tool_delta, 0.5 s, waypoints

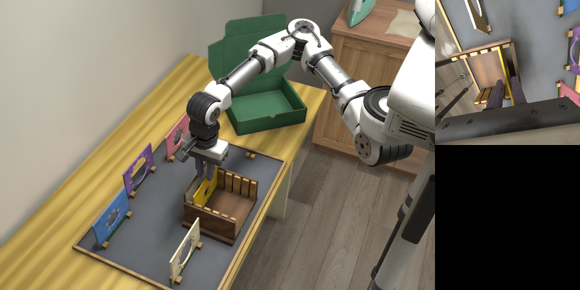R -30 901 833, 0 100 0, -90 0 43, 19. Base. Camera 1052, 0 69 72, 100 0 0

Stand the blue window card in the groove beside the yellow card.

R560564462500500500521
